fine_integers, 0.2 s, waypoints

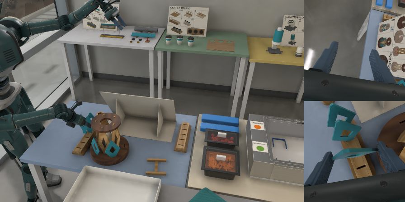R 494 -240 142, 27 53 -81, 89 -46 0, 79. L 710 251 513, 62 -17 -77, -26 -97 1, 58. Base. Camera 852 -1398 1055, 1 83 -56, 100 -3 -2
49361,-23993,14242,-23138,-14113,-7598,7879,71010,25063,51324,28399,-3743,10331,5779,0,0,0

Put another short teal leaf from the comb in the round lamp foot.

49478,-25347,16347,-24505,-12402,-7915,6882,71013,25052,51331,28403,-3741,10332,5779,-2,24,-1
